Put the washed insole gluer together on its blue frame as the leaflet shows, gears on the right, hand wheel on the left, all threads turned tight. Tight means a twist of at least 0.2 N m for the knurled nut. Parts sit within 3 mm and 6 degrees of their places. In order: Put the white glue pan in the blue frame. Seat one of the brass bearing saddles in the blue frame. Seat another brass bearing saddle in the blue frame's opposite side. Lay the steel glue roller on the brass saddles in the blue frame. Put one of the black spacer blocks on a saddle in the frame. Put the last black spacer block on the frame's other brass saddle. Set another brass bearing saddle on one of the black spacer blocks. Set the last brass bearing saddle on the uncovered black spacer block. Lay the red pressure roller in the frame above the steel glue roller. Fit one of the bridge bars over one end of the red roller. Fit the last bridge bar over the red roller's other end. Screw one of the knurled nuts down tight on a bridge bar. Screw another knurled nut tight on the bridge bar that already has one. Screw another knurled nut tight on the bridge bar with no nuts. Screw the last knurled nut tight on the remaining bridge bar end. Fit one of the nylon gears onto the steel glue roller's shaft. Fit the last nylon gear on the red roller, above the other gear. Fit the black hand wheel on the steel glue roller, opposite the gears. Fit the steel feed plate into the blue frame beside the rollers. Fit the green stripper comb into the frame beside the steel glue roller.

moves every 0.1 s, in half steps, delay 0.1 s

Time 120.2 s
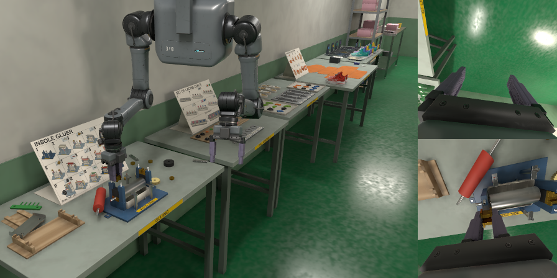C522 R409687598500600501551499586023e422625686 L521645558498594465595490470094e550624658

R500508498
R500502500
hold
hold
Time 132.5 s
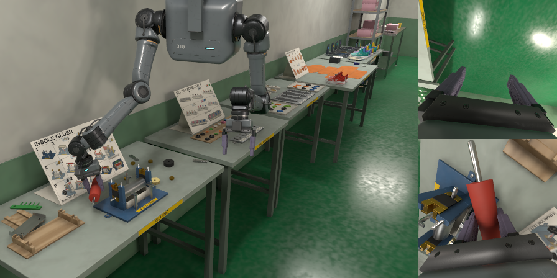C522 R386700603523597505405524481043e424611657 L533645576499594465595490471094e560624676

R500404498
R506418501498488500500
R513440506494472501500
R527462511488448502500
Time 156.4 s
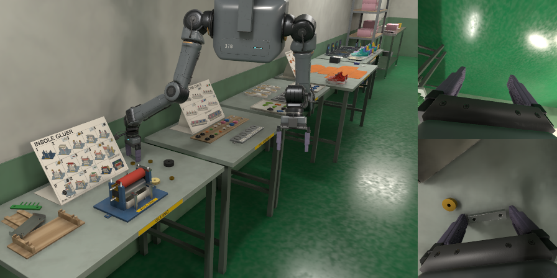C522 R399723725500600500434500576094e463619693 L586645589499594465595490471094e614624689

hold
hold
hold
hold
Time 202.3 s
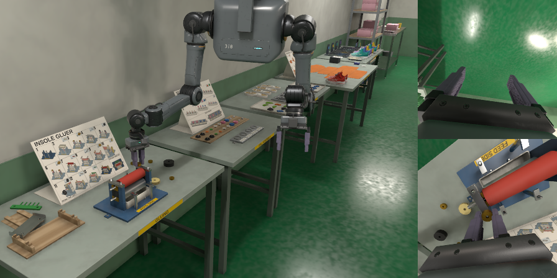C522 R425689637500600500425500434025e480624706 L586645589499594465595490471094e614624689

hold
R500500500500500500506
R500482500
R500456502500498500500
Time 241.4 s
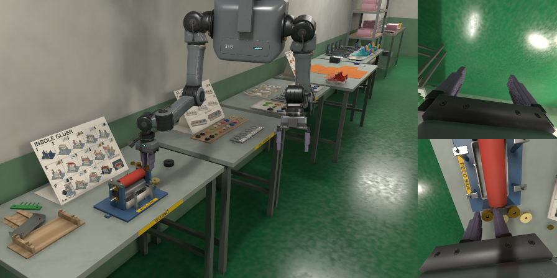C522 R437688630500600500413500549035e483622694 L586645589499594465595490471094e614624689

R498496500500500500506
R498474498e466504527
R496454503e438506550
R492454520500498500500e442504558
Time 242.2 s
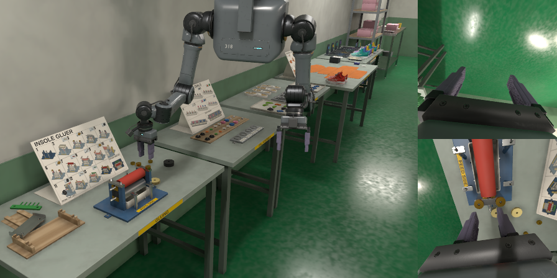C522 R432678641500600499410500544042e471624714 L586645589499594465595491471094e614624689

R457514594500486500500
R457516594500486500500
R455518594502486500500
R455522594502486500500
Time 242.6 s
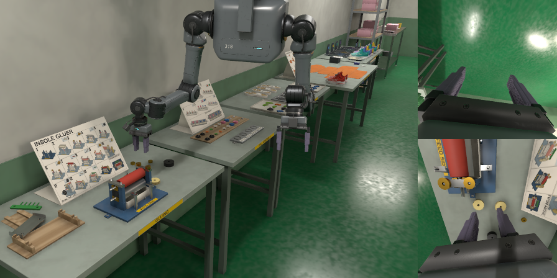C522 R422681662500600499406501534042e479625722 L586645589499594465595491471094e614624689

R457524594500488502500
R457526594500488502500
R456528592500486500500
R456532590500486502500
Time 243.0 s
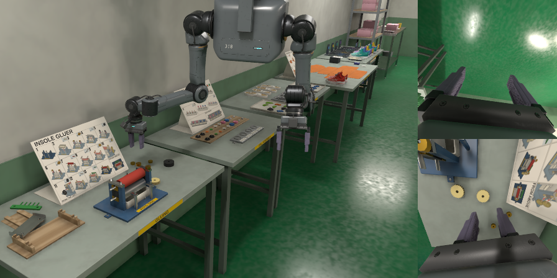C522 R413687683500600499403500524042e488625718 L586645589499594465595490471094e614624689

R457538587500488502500
R465544576502490500500
R471548560502490502500
R477558541500494502500
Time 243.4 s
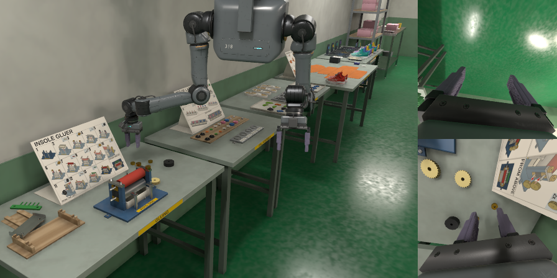C522 R404696701501600500401501515042e488625709 L586645589499594465595491471094e614624689

R486566523500496500500
R493558507
R496544501500500502500
R500524498
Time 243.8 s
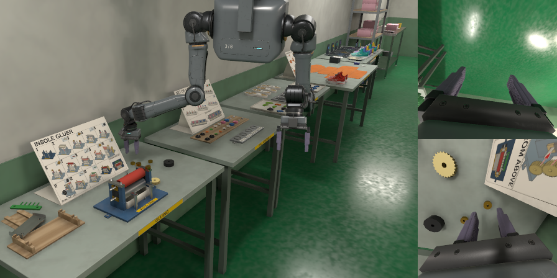C522 R402709706501600500401501512042e484624702 L586645589499594465595491471094e614624689

R500508500
hold
hold
R500500498
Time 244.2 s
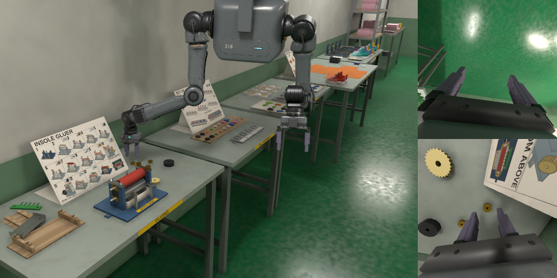C522 R402711706500600500401500512042e484624701 L586645589499594465595490471094e614624689

hold
R500504500
R500516500
R498530498
R498536498
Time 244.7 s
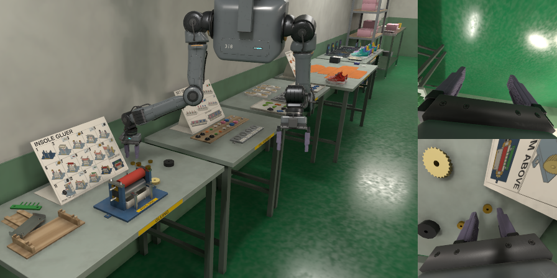C522 R402715706500600500401500512042e482623700 L586645589499594465595490471094e614624689

R500536500
R502530500
R500524500
R498512500
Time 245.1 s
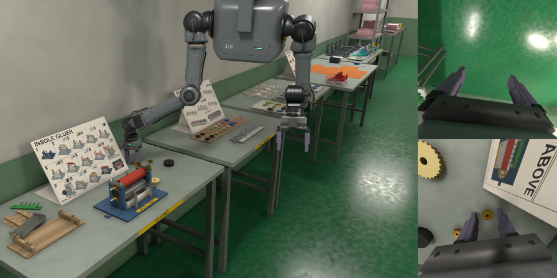C522 R402722706500600500401500512042e479623699 L586645589499594465595490471094e614624689

hold
hold
R502500500500500500468
hold
hold
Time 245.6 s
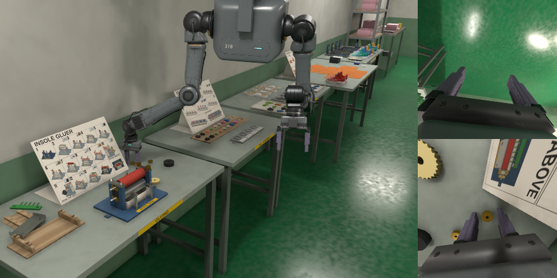C522 R402722706500600500401500512042e479623699 L586645589499594465595490471094e614624689

hold
hold
hold
hold
hold
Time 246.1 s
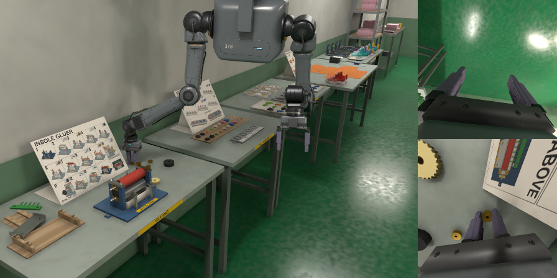C522 R402722706500600500401500512023e479623699 L586645589499594465595490471094e614624689

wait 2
R498480502
R498458500502496500500
R499450486502484500500e526506522
R502452465500466500500
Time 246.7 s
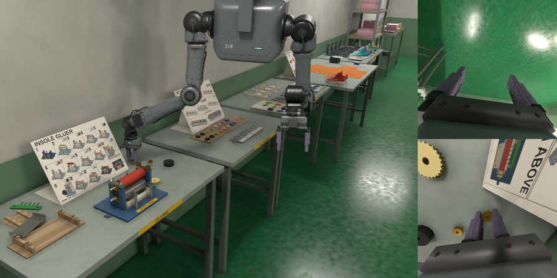C522 R401716705500600501400500510023e482624701 L586645589499594465595490471094e614624689

R503456442500442500500
R502460422500422500500
R500464413500412498500
R500468411500408498500
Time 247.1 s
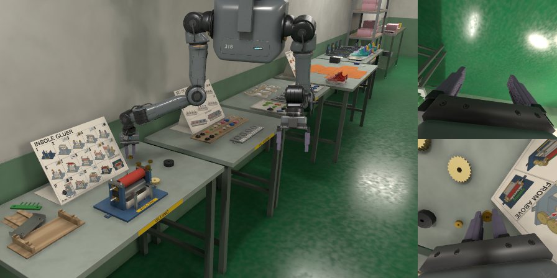C522 R402706691499600501408500462023e485625708 L586645589499594465595490471094e614624689

R500470411500406498500
R501472410498408498500
R501472410498408498500
R500472411498408500500
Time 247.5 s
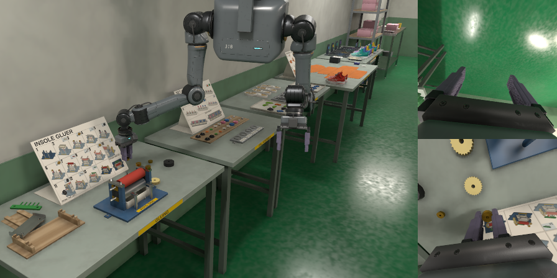C522 R402700672500600501455501410023e480625711 L586645589499594465595490471094e614624689

R500474411500408500500
R499476409500408498500
R499476409500408498500
R500474411498408500500
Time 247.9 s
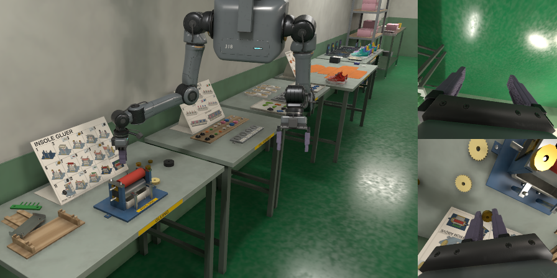C522 R402694651500600501526501403023e471623706 L586645589499594465595490471094e614624689

R502476412498408498500
R501476410500408498500
R500476411500410500500
R501476410500408500500
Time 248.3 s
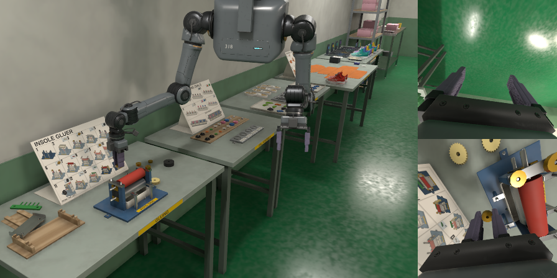C522 R403689631500600501583501444023e461619696 L586645589499594465595490471094e614624689

R502478412500408498500
R501478410500410498500
R500482413498412498500
R501486420498418498500
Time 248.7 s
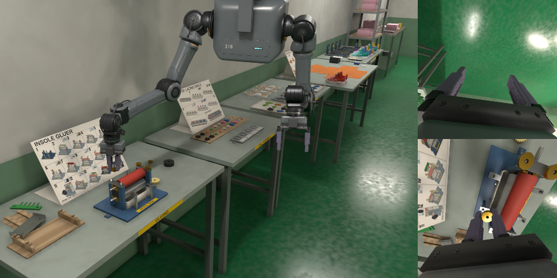C522 R403685614500600501600500503023e453612685 L586645589499594465595490471094e614624689

R502496445500444500500
R500504469500470500500
R500508488500486500500
hold
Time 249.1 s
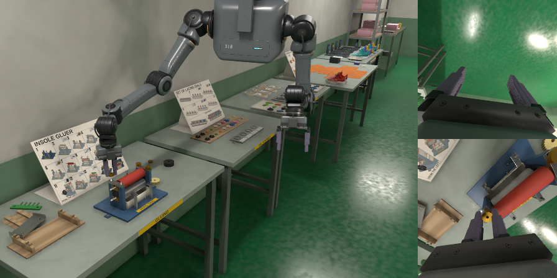C522 R403684601500600501588500548023e444601673 L586645589499594465595490471094e614624689

R500500498498498500500
hold
hold
R502500502
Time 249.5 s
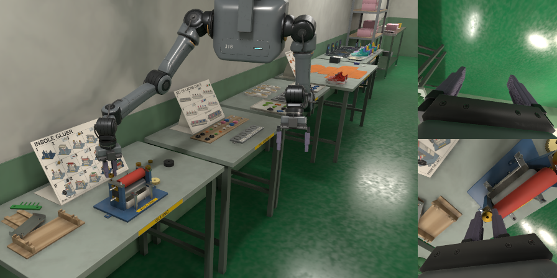C522 R403684601500600500587500549023e444601673 L586645589499594465595490471094e614624689

R502504502
R502508502
R500510500
R500512500
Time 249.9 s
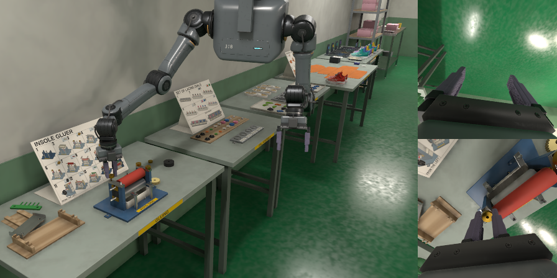C522 R403685601500600500587500549023e445601673 L586645589499594465595490471094e614624689

R500512500
R500510502
hold
hold
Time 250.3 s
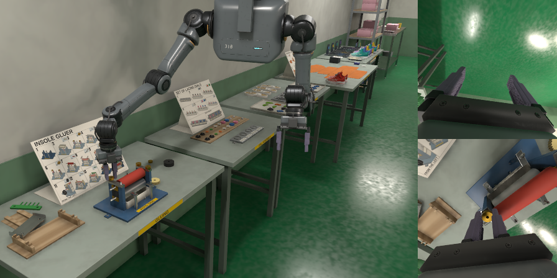C522 R403687601500600500587500549023e444601673 L586645589499594465595491471094e614624689

R502502500500544498500
R502502500500586500500
R502502498500598500500
R502502498500600498500
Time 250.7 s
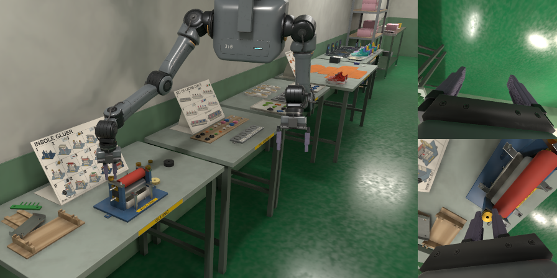C522 R403687601500600500600500510023e448603673 L586645589499594465595490471094e614624689

R502502498500602500500
R500502498500602500500
R500502498498600500500
R500502498498602500500
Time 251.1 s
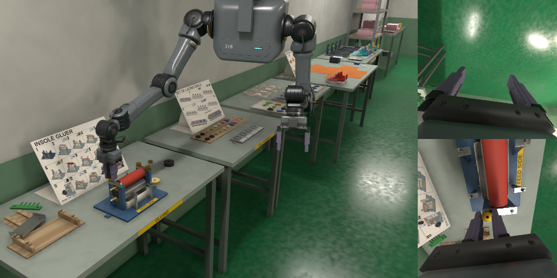C522 R403687601500600501579500438023e453605671 L586645589499594465595490471094e614624689

R500502498498602500500
R500502498500600500500
R498502500500600500500
R498502500498602500500
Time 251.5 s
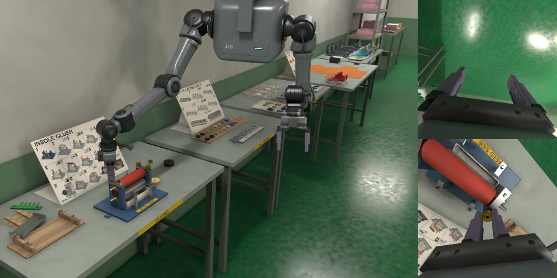C522 R403687601500600501514501401023e456603666 L586645589499594465595490471094e614624689

R498502500498602500500
R498502500500600500500
R498502500500602500500
R498502502500602500500
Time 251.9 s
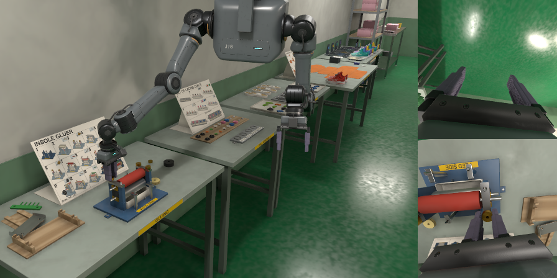C522 R403687601500600500441500420023e457597660 L586645589499594465595490471094e614624689

R498502502500600500500
R498502502500598500500e491474483
R500502502500598500500
R500502502502592500513
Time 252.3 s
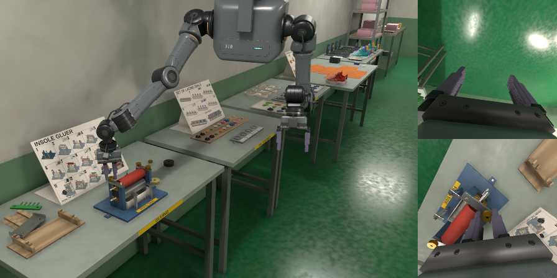C522 R403687600500600500403500474023e455592656 L586645588499594465595490471094e614624689

R501502504502558500500
hold
R501502504500502500500
hold
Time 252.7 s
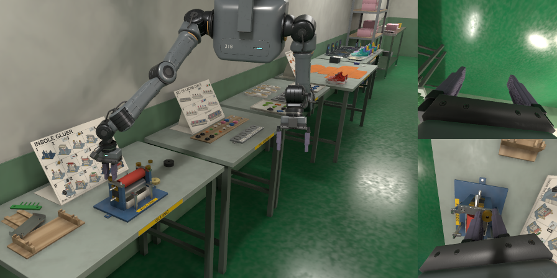C522 R403688601500600500402500519029e453588654 L586645589499594465595490471094e614624689

hold
R500498498500492500500
R500498498500456500500
R500500500500418500500
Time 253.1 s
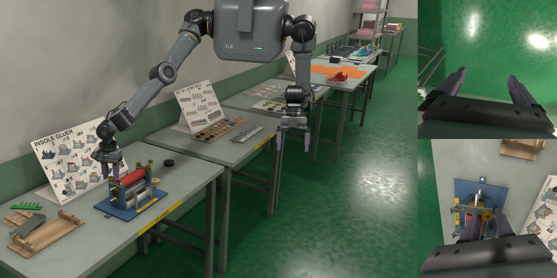C522 R403688601500600500401500517036e453588654 L586645589499594465595490471094e614624689

R500500500500402500500e518532519
R500500500500398500500
R502502500500398500500
R500500498498398498500
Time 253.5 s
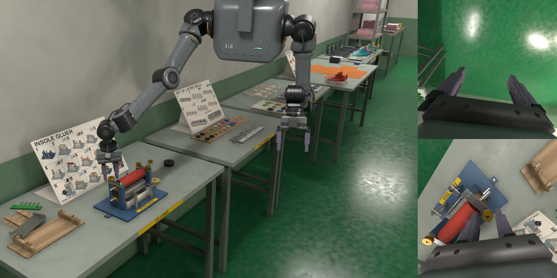C522 R403688601500600501419500441036e456596659 L586645589499594465595490471094e614624689

R500500500498400498500
R498500500500400500500
R500502500500398500500
R500500500500398500500
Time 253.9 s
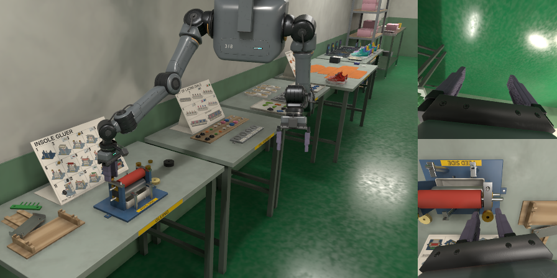C522 R403688601500600501475501403036e457600664 L586645589499594465595490471094e614624689

R500500502500400500500
R498500500498400498500
R498500498498400498500
R500500500500400500500
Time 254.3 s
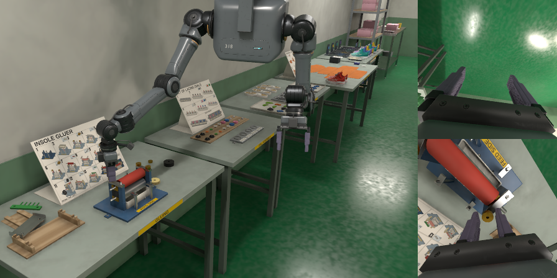C522 R403688601500600500559500420036e454604670 L586645589499594465595491471094e614624689

R500500500500400500500
R500500500500400498500
R500500500500398498500
R500500498500400498500
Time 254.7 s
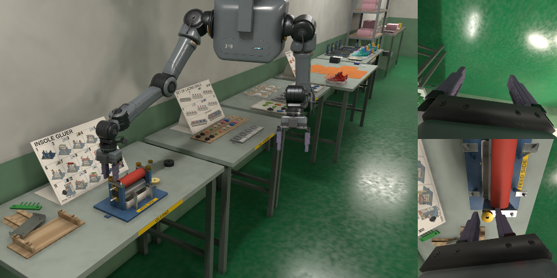C522 R403688601500600500599500485036e449603673 L586645589499594465595491471094e614624689

R500500498500400498500
R500498500500400500500
R500498500500400500500
R500502502500400498500
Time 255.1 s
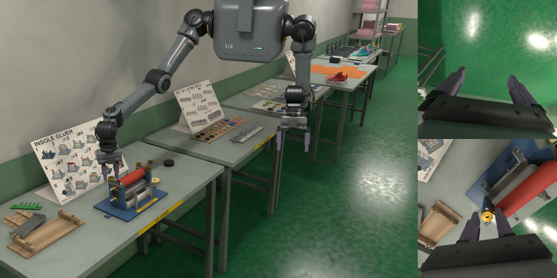C522 R403688601500600501586500551036e444599672 L586645589499594465595491471094e614624689

R498500500500400498500
R500498500500398498500
R502498500500398498500
R500500500500400500500
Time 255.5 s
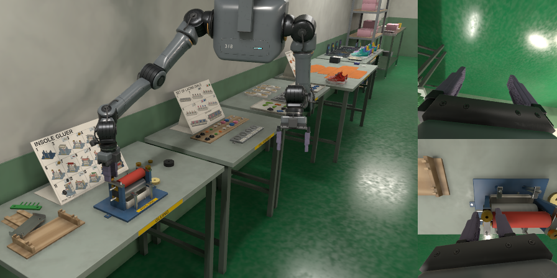C522 R403688601500600500515499599036e438591667 L586645589499594465595490471094e614624689

R498500500500400500500
R500500500500406498474
R500500498500442498500
Re501506504
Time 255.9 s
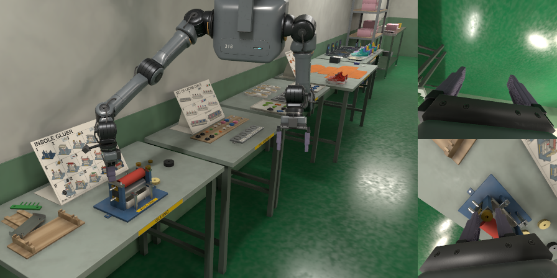C522 R403688601501600501447500585036e437586663 L586645589499594465595490471094e614624689

R502500500498498500500e498512511
Re499504504
hold
hold
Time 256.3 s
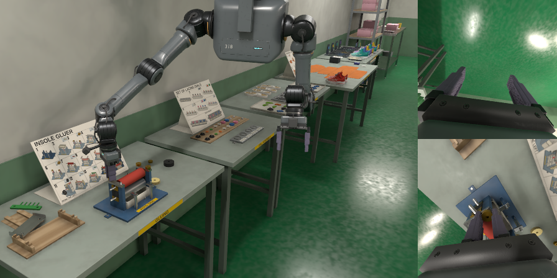C522 R403688601500600500444500583023e437587665 L586644589499594465595490471094e614624689

hold
R500498500500544500500
R500498500500588500500
R500498500502602500500
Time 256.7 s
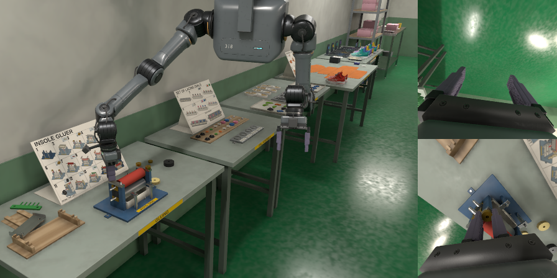C522 R403688601500600500464500593023e437588665 L586645589499594465595490471094e614624689

R500498500502604500500e509526517
R500498500500604500500
R500498500500604500500
R500498500500604500500
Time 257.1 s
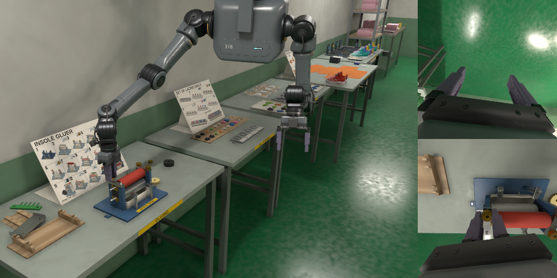C522 R403688601500600500551500586023e440595670 L586645589499594465595490471094e614624689

R500498502500604500500
R500498502502604500500
R500498502502604500500
R500498502500604500500
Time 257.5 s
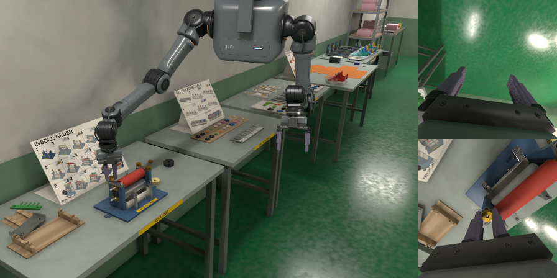C522 R403688601500600500597500524023e445601672 L586645589499594465595490471094e614624689

R500498502500604500500
R500498502502604498500
R500500502502604498500
R502500502500604500500
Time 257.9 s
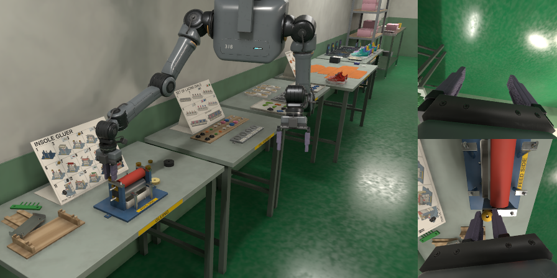C522 R403688601500600500585500447023e451604672 L586645589499594465595490471094e614624689

R502500502500604500500
R502500502500602500500
R502500502500604498500
R502500502500604498500e514482469
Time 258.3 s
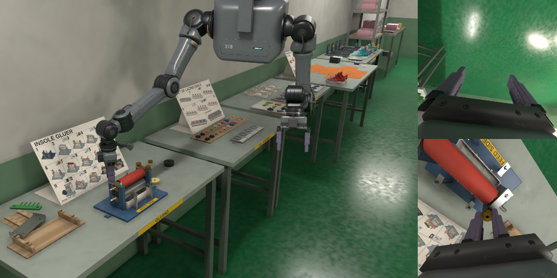C522 R403688601500600500521500402023e455604669 L586645589499594465595490471094e614624689

R502500502500604500500
R502500500500604500500
R502500500500604498500
R502500500500602498500
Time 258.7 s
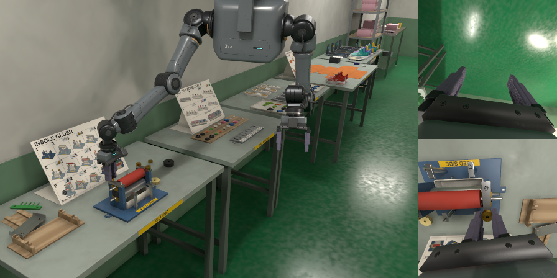C522 R403688601500600500445500417023e457598661 L586645589499594465595490471094e614624689

R502500500500602500500
R502500500500604500500
R502500500500604500500e486470478
R502500500502604500500
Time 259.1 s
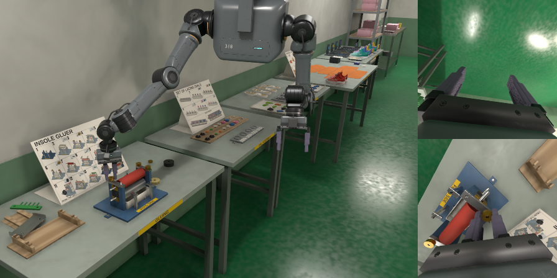C522 R403688601500600500404500472023e455593657 L586645589499594465595490471094e614624689

R502500500500596500513
R500500500500558500500
hold
R500500500500502500500
